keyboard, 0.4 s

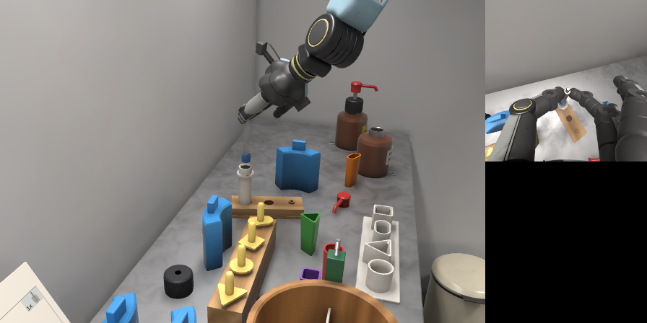R 20 359 1030, -56 69 46, 59 -6 80, 5, tips 0 -14 175, 30 94 176, 0 14 177, -30 96 176. Base. Camera 623, 0 42 91, 100 -1 0

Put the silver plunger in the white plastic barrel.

> a1 f10 i1 x5
